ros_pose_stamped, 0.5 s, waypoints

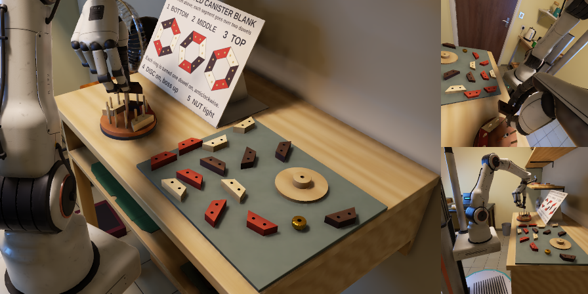R 452 150 155, 6 -17 -98, -90 -43 1, 21, tips 21 45 176, 33 87 178, 8 88 177, -14 61 79, -31 60 72. Base. Camera -276 -559 661, 70 42 -57, 52 -85 2
pose: {position: {x: 0.4518, y: 0.1505, z: 0.1546}, orientation: {x: 0.841, y: -0.533, z: 0.072, w: 0.054}}
gripper: {position: 0.0214}
thumb: {thumb_x: 0.0214, thumb_y: 0.0448, thumb_z: 0.1762}
index: {index_x: 0.0333, index_y: 0.0869, index_z: 0.1780}
middle: {middle_x: 0.0084, middle_y: 0.0880, middle_z: 0.1772}
ring: {ring_x: -0.0141, ring_y: 0.0613, ring_z: 0.0794}
little: {little_x: -0.0313, little_y: 0.0596, little_z: 0.0724}
base: {forward: 0.0000, left: 0.0000, turn_left: 0.000}

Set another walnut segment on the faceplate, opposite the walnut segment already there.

pose: {position: {x: 0.4378, y: 0.1817, z: 0.1079}, orientation: {x: 0.815, y: -0.574, z: 0.062, w: 0.052}}
gripper: {position: 0.0067}
thumb: {thumb_x: 0.0224, thumb_y: 0.0559, thumb_z: 0.1732}
index: {index_x: 0.0324, index_y: 0.0808, index_z: 0.1761}
middle: {middle_x: 0.0089, middle_y: 0.0823, middle_z: 0.1751}
ring: {ring_x: -0.0143, ring_y: 0.0617, ring_z: 0.0791}
little: {little_x: -0.0308, little_y: 0.0595, little_z: 0.0724}
